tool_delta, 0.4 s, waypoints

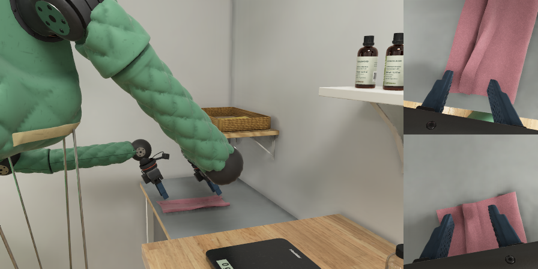R 61 515 1458, 49 87 7, 32 -11 -94, 50. L -156 515 1411, 42 90 4, 32 -11 -94, 50. Base. Camera 1360, 0 18 98, 100 0 0

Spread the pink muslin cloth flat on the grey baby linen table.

R481497519510496505500 L502497527510507506500 B500500500
